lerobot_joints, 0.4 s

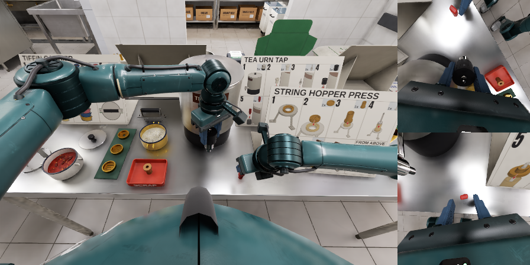R joints 64 52 -91 130 -137 76 71, 384 -155 90, 37 9 -92, 22 -98 0, 44. L joints 87 7 -95 82 88 -84 112, 455 -36 157, 0 0 -100, -60 80 0, 41. Torso joints 418. Base. Head 0 48. Camera 107 0 564, 67 0 -74, 0 -100 0
{"right_j1.pos": 63.9, "right_j2.pos": 52.4, "right_j3.pos": -90.8, "right_j4.pos": 130.1, "right_j5.pos": -137.4, "right_j6.pos": 75.5, "right_j7.pos": 70.6, "right_grip.pos": 40, "left_j1.pos": 87.1, "left_j2.pos": 7.1, "left_j3.pos": -95.0, "left_j4.pos": 81.8, "left_j5.pos": 88.1, "left_j6.pos": -84.2, "left_j7.pos": 111.6, "left_grip.pos": 38, "t1.pos": 417.8, "forward.pos": 0.0, "left.pos": 0.0, "turn_left.pos": 0.0, "pan.pos": 0.0, "tilt.pos": 48.0}

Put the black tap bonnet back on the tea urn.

{"right_j1.pos": 64.1, "right_j2.pos": 52.5, "right_j3.pos": -90.6, "right_j4.pos": 130.3, "right_j5.pos": -137.0, "right_j6.pos": 75.7, "right_j7.pos": 70.5, "right_grip.pos": 40, "left_j1.pos": 86.9, "left_j2.pos": 7.3, "left_j3.pos": -95.1, "left_j4.pos": 82.0, "left_j5.pos": 88.0, "left_j6.pos": -83.8, "left_j7.pos": 82.8, "left_grip.pos": 30, "t1.pos": 415.3, "forward.pos": -0.1, "left.pos": -0.2, "turn_left.pos": 0.0, "pan.pos": 0.0, "tilt.pos": 47.9}
